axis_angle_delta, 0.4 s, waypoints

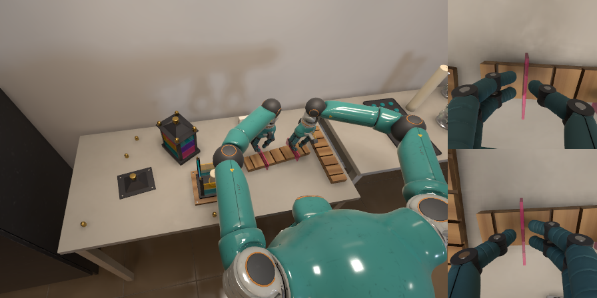R 504 -196 88, 0 1 -100, -6 100 1, 15, tips 0 -16 145, 12 16 146, -12 16 147. L 542 -32 88, 0 1 -100, 6 -100 -1, 14, tips 0 16 145, 12 -16 146, -12 -15 146. Base. Camera -37 334 953, 56 -19 -80, -28 -96 3

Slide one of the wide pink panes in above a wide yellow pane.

right position: 0.0 0.1 0.0; rotation: -0.69 -0.23 0.69 0.1; gripper: 1.4; thumb: 0.0 0.0 0.0; index: 0.0 -0.1 0.0; middle: 0.0 0.0 0.0
left position: -0.3 -0.4 -1.2; rotation: -0.44 -0.27 -0.86 0.2; gripper: 1.4; thumb: 0.0 0.0 0.0; index: 0.0 0.0 0.0; middle: 0.0 0.0 0.0
base: 0.0 0.0 0.0
